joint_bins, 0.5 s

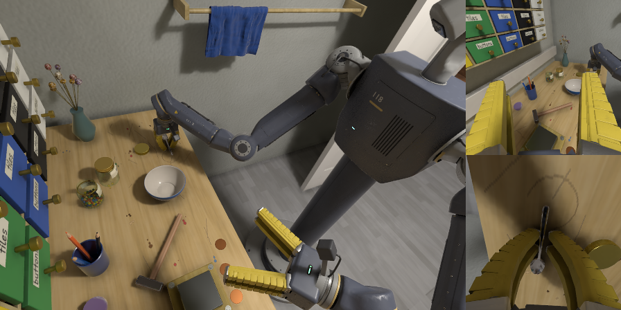R joints 46 0 54 77 94 131 167, 588 -527 4, 0 0 -100, 100 1 0, 13. L joints 37 37 -26 116 -115 48 -30, 635 106 370, 54 -84 -7, -84 -53 -4, 110. Camera 805 235 824, -42 -54 -73, -87 48 15

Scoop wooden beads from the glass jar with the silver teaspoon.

136 126 130 138 107 144 109 0 128 128 128 128 128 128 128 255
